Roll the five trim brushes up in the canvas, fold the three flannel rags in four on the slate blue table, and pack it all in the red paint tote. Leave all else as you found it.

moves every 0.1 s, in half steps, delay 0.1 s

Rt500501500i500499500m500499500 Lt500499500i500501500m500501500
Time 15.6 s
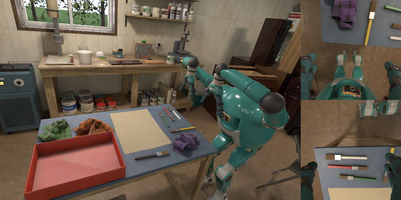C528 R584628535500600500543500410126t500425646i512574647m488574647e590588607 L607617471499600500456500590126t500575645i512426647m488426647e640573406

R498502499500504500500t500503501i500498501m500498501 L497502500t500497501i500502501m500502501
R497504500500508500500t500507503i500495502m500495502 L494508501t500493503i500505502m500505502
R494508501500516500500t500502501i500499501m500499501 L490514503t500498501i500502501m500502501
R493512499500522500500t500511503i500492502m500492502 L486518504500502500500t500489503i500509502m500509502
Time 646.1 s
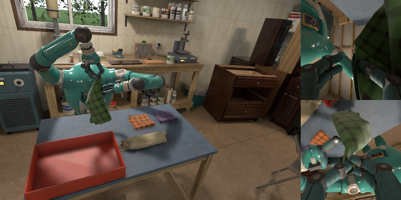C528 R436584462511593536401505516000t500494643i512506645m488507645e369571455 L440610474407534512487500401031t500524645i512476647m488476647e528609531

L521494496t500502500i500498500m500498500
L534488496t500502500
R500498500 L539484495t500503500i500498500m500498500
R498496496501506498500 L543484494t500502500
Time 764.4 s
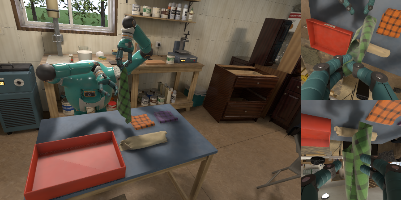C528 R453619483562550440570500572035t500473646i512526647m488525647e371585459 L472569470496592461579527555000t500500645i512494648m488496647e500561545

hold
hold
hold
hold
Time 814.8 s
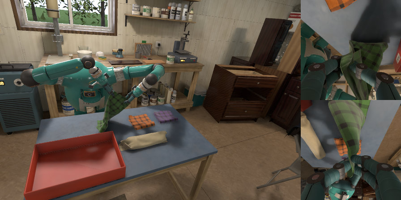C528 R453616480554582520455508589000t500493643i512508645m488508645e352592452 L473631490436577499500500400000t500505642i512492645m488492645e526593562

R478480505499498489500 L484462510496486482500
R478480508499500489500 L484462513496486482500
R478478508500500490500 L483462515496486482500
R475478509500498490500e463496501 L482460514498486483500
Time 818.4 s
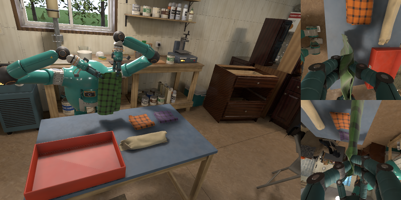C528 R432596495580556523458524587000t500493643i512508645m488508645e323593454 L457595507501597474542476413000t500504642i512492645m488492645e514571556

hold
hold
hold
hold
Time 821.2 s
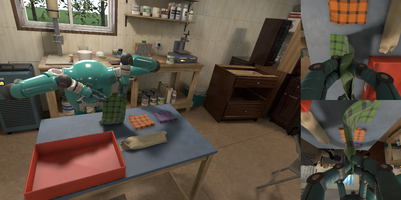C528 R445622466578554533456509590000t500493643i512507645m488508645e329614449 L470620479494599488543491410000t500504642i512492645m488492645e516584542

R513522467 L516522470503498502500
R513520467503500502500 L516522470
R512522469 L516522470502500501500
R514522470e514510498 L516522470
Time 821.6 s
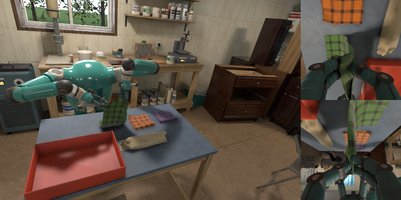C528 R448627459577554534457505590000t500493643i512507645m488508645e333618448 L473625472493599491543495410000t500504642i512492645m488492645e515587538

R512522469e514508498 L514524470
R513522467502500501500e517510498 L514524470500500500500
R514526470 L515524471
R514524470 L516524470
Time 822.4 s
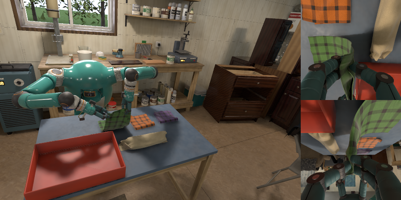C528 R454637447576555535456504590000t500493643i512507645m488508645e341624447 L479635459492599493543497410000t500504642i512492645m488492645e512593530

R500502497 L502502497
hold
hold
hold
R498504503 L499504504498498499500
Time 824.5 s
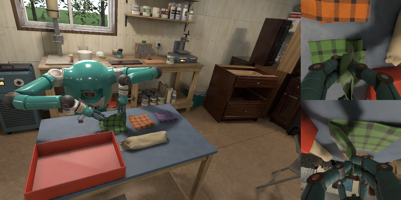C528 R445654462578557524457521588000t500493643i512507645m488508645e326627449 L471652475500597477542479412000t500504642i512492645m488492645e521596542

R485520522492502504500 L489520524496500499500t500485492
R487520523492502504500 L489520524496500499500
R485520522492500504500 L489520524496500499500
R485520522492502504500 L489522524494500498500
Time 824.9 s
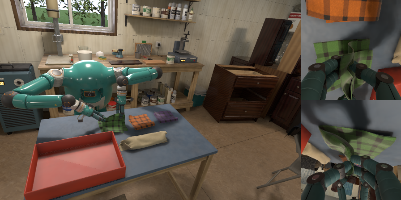C528 R442659468577560520458526587000t500493643i512507645m488507645e323626450 L467657480501596473541475413000t500504642i512492645m488492645e522597545

R487520520492502504500e496494502 L489522524495498496500
R488522521492502504500e494492501 L490522525495498496500m500515493
R488520521492502504500e497498500 L490522523496500499500
R489518517493502505500 L492518519496500499500
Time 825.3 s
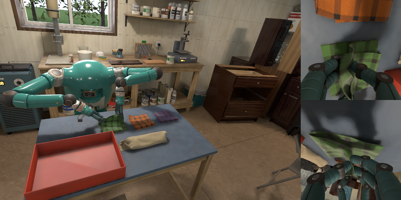C528 R440663472576563515458529586000t500493642i512507645m488507645e322626450 L465661485504595470541471414000t500504642i512492645m488492645e523598545

R491512511496502505500 L494512513e502496504
R495506506 L498506509i500514494
hold
Lt500484491
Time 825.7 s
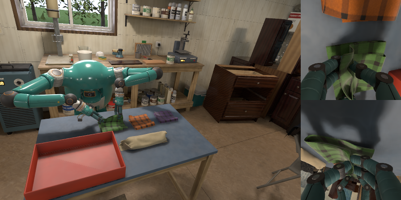C528 R439665474575565513459531586000t500494642i512507645m488507645e322626450 L464664487504595468541469414000t500504642i512492645m488492645e523598546

hold
Rt500514493i500488495m500489495 Lm500515493
Rt500510496i500492497m500492497 Lt500490495i500510496m500511496
R497502500t500508497i500493498m500494498 L500500503t500502500i500500499m500501499
R498502503t500504498i500496498m500496498 Lt500510503i500494501m500495501
R496502505t500496501i500503500m500502500 L499502504502500501500t500511503i500493502m500494501
R498502506502500501500t500489502i500509501m500508501 L498502506t500513503i500490502m500491501
R498502506503500502500t500491502i500508501 L497502508504500501500t500506501i500495501m500495501
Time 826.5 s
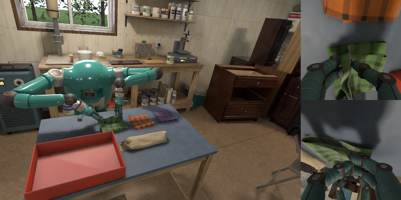C528 R438665475575565513459530586000t500493643i512508645m488508645e322626450 L464664487504595469541470414007t500512645i512488646m488488646e523599546

R497502508506500502500t500489502i500510501m500510502 L497502508506500502500t500506500i500494500m500494500
R495500509508500503500t500495501i500505501m500505501 L495500509506500502500t500502500i500497500m500497500
R497500510508500503500t500492500i500507500m500507500 L494500511508500503500t500505500i500494500m500494500
R496500512508500503500t500496500i500504500m500503500 L494500511509500505500t500503500i500497500m500496500
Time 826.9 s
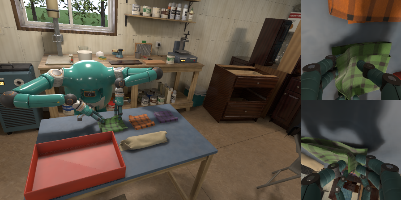C528 R437666477573566516458525587020t500481646i512518647m488518647e322626450 L463664490502596473542474413022t500520646i512481647m488481647e523598546

R494498513508500503500t500494500i500506500m500506500 L496498512509500505500t500505500i500495500m500495500
R493492512509500505500t500497500m500504500 L496494512508500503500t500503500i500497500
R494484511509500505500t500496500i500504500m500504500 L494484511508500503500t500504500i500496500m500497500
R495474509508500503500t500498500 L495474509509500505500
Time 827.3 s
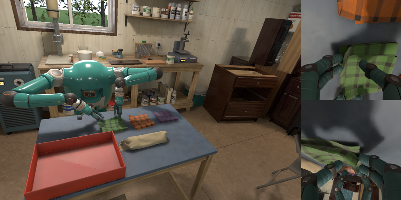C528 R436665479572567520458520588031t500475646i512524647m488523647e322626450 L462664492499598478542480412032t500525646i512476647m488476647e523598546

R497464508506500502500 L498464506508500503500
R498456506506500502500m500501500 L499456504
R500452503 L499452502502500501500
R500448500 L499450502502500501500
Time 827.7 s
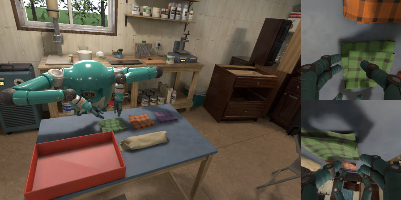C528 R435658481570567523457514589035t500473646i512526647m488526647e322622450 L461656494497598482543485411036t500527646i512474647m488475647e523595547

R500454500 L500454500
R500464500 L500464500
R500480500e502484501 L500480500e494488501
Le498490503
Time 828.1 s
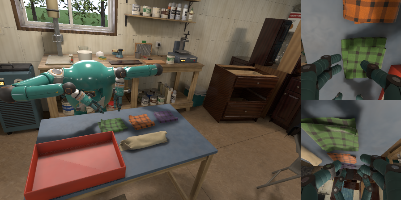C528 R435648481570568523457514589036t500473646i512526647m488526647e323617450 L461647494497598483543486411036t500527646i512474647m488475647e522592548

hold
hold
R509500495501500506500 L510500497503500500500
R519500489500500513500 L521500496m500499500
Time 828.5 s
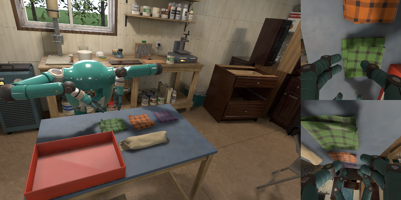C528 R435647481570567523457514589036t500473646i512526647m488526647e322616450 L461646494497598483543486411036t500527646i512474647m488475647e522591549

R528500484498500519500 L535502494506500499500
R536502480499500524500 L545502495507500501500
R537502479499502527500 L547500492509500502500
R537502479498502529500t500499500i500501500m500501500 L549500490507500501500t500501500i500499500m500499500
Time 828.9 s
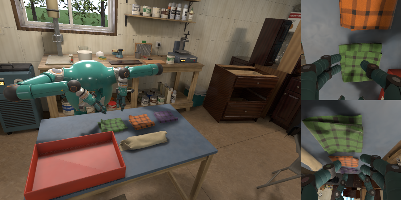C528 R442648477559578523456507589036t500473646i512526647m488526647e338613448 L469646493496599488543490410037t500527646i512474647m488474647e523593552

R535502479496502528500 L547502489508500499500
R535504479497500526500 L548502487508500499500
R535504479499500527500 L548500484507498501500
R533506480499502527500t500499500i500501500m500501500 L548500484507498501500
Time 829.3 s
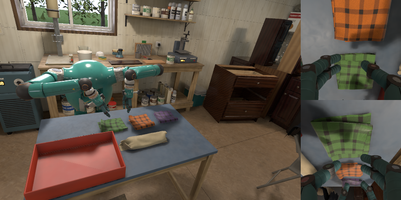C528 R448649473544587521455501590037t500472646i512527647m488527647e350609448 L478646491496600493543496410038t500528646i512473647m488473647e524594554

R532508482497502526500 L547502486510500500500
R530510481497500526500e574480520 L548504484510500500500
R529514480497498526500e571482523 L548510482510500500500
R529518480497498523500 L548514482512500501500
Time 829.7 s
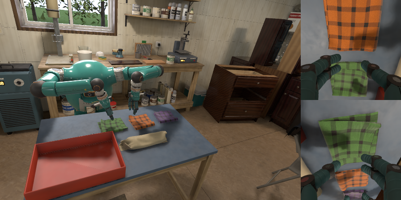C528 R455651468525595520456493590039t500471646i512527647m488527647e367606451 L489646487495600500543502410038t500528646i512473647m488473647e525595553

R528522481497498523500 L546520480513500503500
R528526481497498523500 L546522478512500501500
R528530481497498523500 L547526476513500500500e491508470
R526532483497498523500 L547528476512500501500e489506469
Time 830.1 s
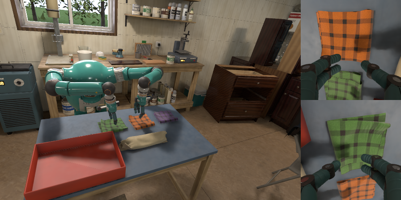C528 R461655464508598518457487589039t500471646i512527647m488527647e382605458 L499650483493599509543511410038t500528646i512473647m488473647e524598549

R520528488498498519500 L537524479509502502500e491510473
R512522491497498513500 L527518485506500499500
R505510494 L513508493503500500500
R502502497499500502500
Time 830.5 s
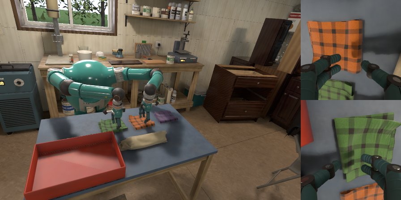C528 R465661461493598517457482588039t500471646i512527647m488527647e396607467 L507655479492598516542518411038t500528646i512473647m488473647e522600543

hold
hold
R500504500
R500508500
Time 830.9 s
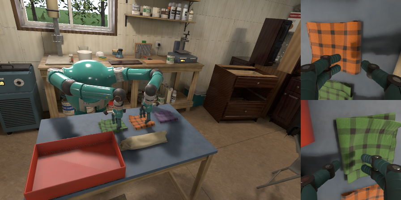C528 R465662461492598517457482589039t500471646i512527647m488527647e397608468 L508655479492598517542518411038t500528646i512473647m488473647e522600542

R498514499
R498518499
R498520499
R498520499
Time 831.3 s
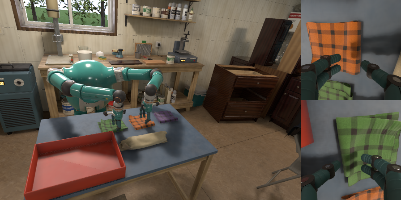C528 R465665461492598516457482589039t500471646i512527647m488527647e396610467 L508655479492598516542518411038t500528646i512473647m488473647e522600542

R498516499
R498510499
hold
hold
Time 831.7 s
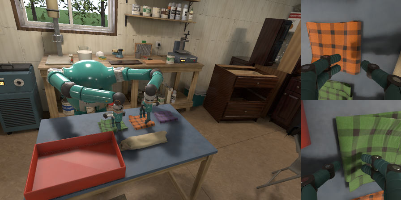C528 R464668461492598516457482589039t500471646i512527647m488527647e396611467 L508655479492598516542518411038t500528646i512473647m488473647e522600542

hold
R500504500
R500506500
R500506500
R500506500
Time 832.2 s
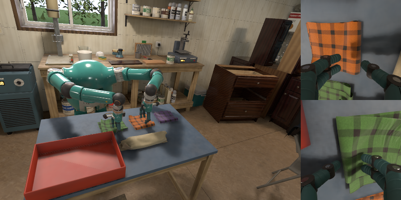C528 R464669461492598516457482589039t500471646i512527647m488527647e396612466 L508655479492598516542518411038t500528646i512473647m488473647e522600542

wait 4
R500502500
hold
hold
R500502500496500499500
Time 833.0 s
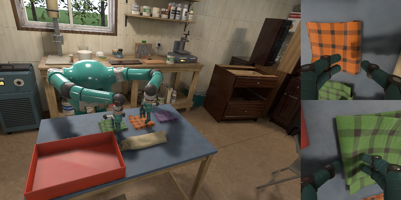C528 R464669461493598516457482589039t500472646i512527647m488527647e396612466 L508655479492598516542518411038t500528646i512473647m488473647e522600542

R500502500492500497500
hold
R499500502498500499500
hold
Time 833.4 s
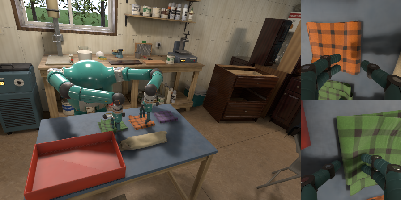C528 R464670461494599513457486589039t500472646i512527647m488527647e394611465 L508655479492598516542518411038t500528646i512473647m488473647e522600542

R500500500
hold
R500502500497500500500
R500502500496500499500
R500502500497500498500
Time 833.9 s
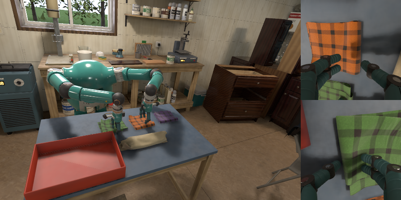C528 R464670461494599511457487589038t500472646i512527647m488527647e394611465 L508655479492598516542518411038t500528646i512473647m488473647e522600542

hold
hold
R499500502497500500500
R499502502496500499500
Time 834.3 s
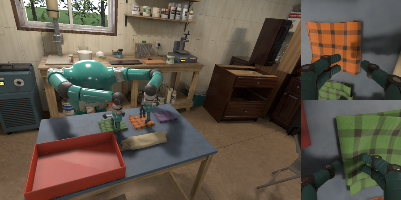C528 R464670461495599510457489589038t500472645i512527647m488527647e393611464 L508655479492598516542518411038t500528646i512473647m488473647e522600542

hold
hold
R500500500498500499500
R500502500497500498500
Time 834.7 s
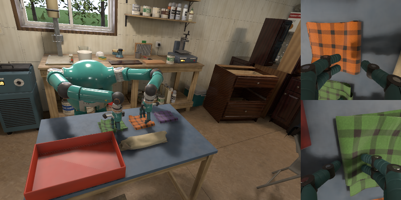C528 R464670461496600508457491590038t500472645i512527647m488527647e392611464 L508655479492598516542518411038t500528646i512473647m488473647e522600542

R500502500497500498500
hold
hold
R500500500497500500500
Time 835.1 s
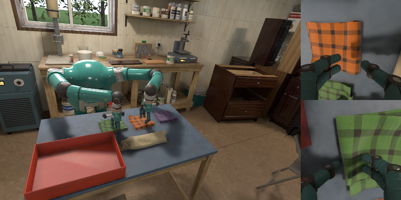C528 R464670461497600506457493590039t500472646i512527647m488528647e391611463 L508655479492598516542518411038t500528646i512473647m488473647e522600542

hold
R500502500498500499500
R500502500
hold
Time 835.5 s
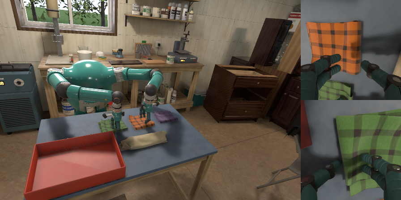C528 R464670461498600505457494590039t500472646i512528647m488528647e391610463 L508655479492598516542518411038t500528646i512473647m488473647e522600542

hold
Rt500503499i500498499m500498499
R500502503t500507499i500494499m500495499
R499502504502500501500t500502500i500498500m500498500
R499500504t500507498i500494499m500494499
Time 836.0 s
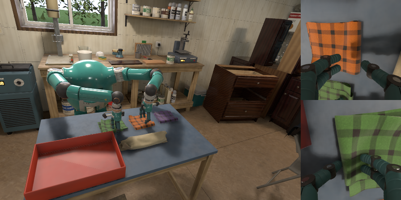C528 R464670461498600505457494590032t500476645i512525646m488525646e391610463 L508655479492598516542518411038t500528646i512473647m488473647e522600542

R498500503t500515495i500487497m500487497
R498500503t500522491i500482494m500482494
R498500503502500501500t500518493i500484495m500484495e502492501
R499500504t500511496m500490497
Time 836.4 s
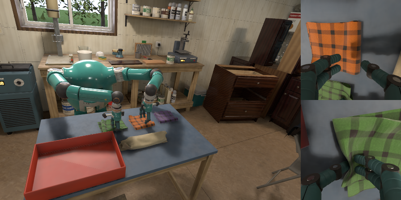C528 R463670462497600507457493590001t500493639i512511642m488511642e391610463 L508655479492598516542518411038t500528646i512473647m488473647e522600542

R499500504t500504500i500494500m500494500
R499500504502500501500t500501502i500497501m500497501
R499500502t500499502i500499501m500499501
Rt500499502i500500501m500500501
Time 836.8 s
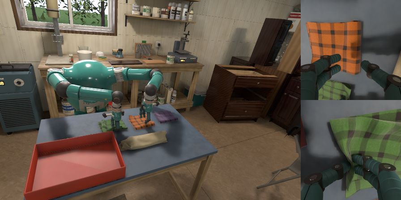C528 R463670463496600507457492590001t500492641i512510644m488511644e391609463 L508655479492598516542518411038t500528646i512473647m488473647e522600542

Rt500498502i500501501m500500501
Rt500497502m500501501
Ri500501501
Rt500498501i500501501m500501501
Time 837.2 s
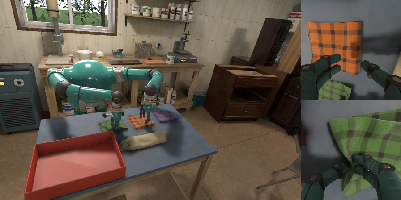C528 R463670463496600507457492590005t500489644i512511645m488511645e391609463 L508655479492598516542518411038t500528646i512473647m488473647e522600542

Rt500498501i500501501
Rm500501501
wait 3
Rt500505498i500496499m500497499
Rt500513494i500490496m500491496
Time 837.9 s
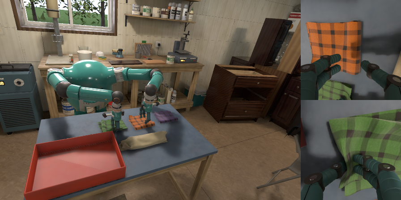C528 R463670463496600507457492590007t500487645i512512646m488512646e391609463 L508655479492598516542518411038t500528646i512473647m488473647e522600542

Rt500520490i500485493m500485493
Rt500518491i500486494m500486494
Ri500487494
hold
Ri500486494
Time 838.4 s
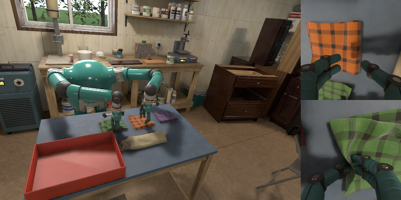C528 R463670463496600507457492590000t500492643i512508645m488509645e391610463 L508655479492598516542518411038t500528646i512473647m488473647e522600542

Rm500486494
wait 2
Rt500518491
hold
Rm500485493
Rt500518490i500485493
R500498500
R499494502498500499500
R499488502497500498500
R499484502497500498500
R499482504496500499500
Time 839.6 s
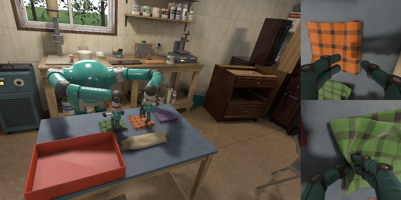C528 R463669463497600506457493590000t500493643i512508645m488509645e390609463 L508655479492598516542518411038t500528646i512473647m488473647e522600542

R498480503494500498500
R499478502494500498500
R499480502495500496500
R499482504497500498500
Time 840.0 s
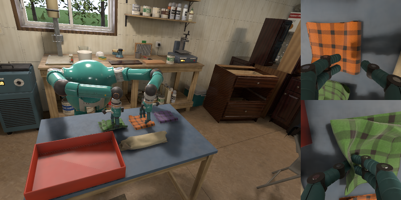C528 R463665463499600502457497590000t500493643i512508645m488509645e389606462 L508655479492598516542518411038t500528646i512473647m488473647e522600542

R499486502
R500490500497500500500
R500496500
hold
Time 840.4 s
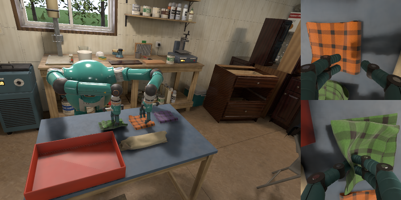C528 R463662464500600500457500590000t500493643i512508645m488509645e388604462 L508655479492598516542518411038t500528646i512473647m488473647e522600542

hold
hold
L500506500498500499500
L500514500497500498500t500501500i500499500m500499500
L500522503495500496500
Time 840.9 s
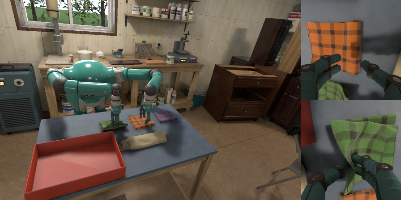C528 R463661464500600500456500590000t500493643i512508645m488509645e388604462 L508656479492598516542518411038t500528646i512473647m488473647e522601543

L500526503492500497500i500498500m500498500
L500528503490500497500
L502528504491500495500
L500528503492500497500
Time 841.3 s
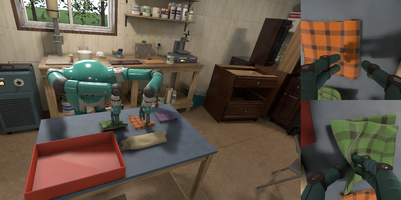C528 R463661464500600500456500590000t500493643i512508645m488509645e388604462 L508661479495599511543512410041t500529646i512471647m488471647e524602545

L500528503494500498500
L502524501
L500518500
hold
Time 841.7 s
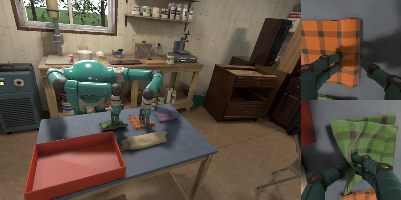C528 R463661464500600500456500590000t500493643i512508645m488509645e388604462 L508667480497600507543508410041t500529646i512471647m488471647e525604548

hold
hold
L500502500
hold
hold
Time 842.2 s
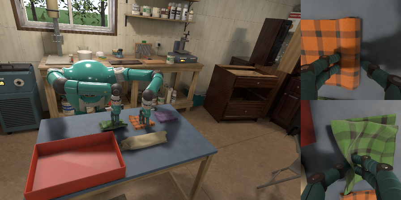C528 R463661464500600500456500590000t500493643i512508645m488509645e388604462 L508668480497600507543508410041t500529646i512471647m488471647e525604548

Lt500501500
hold
hold
L500502500
Lt500501499
hold
L500502500
Lt500501500
hold
Lt500501501
L500502500
L500504500
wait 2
L500502500498500499500
L500502500495500496500t500501500i500502499m500501499
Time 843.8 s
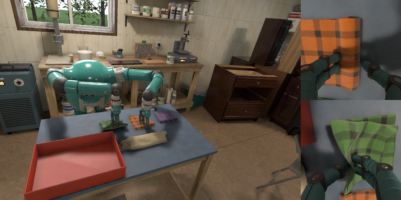C528 R463661464500600500456500590000t500493643i512508645m488509645e388604462 L508668480497600506543507410042t500529645i512471647m488471647e525604548

L499502502t500497500i500504499m500504499
L499500504t500492498i500507498m500507498
L499500504t500485496i500512497m500512497
Lt500498501i500502501m500502501
